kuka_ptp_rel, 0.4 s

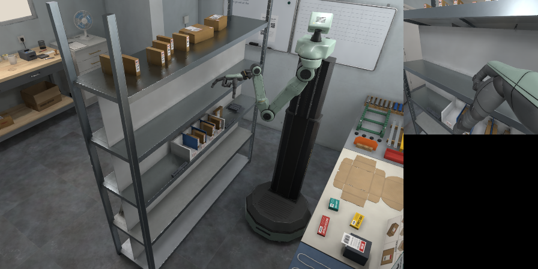R joints 76 23 141 25 -103 27, 334 -450 507, 57 -13 -81, 22 -93 30, 99, tips 20 -20 145, 27 50 77, 5 146 146, -13 45 71. Torso joints 827. Base. Camera 1884 480 1440, -66 -47 -58, -59 81 1

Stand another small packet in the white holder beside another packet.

PTP_REL {A1 -1.19, A2 12.40, A3 0.23, A4 7.27, A5 -2.68, A6 4.16}
GRIP(99.3)
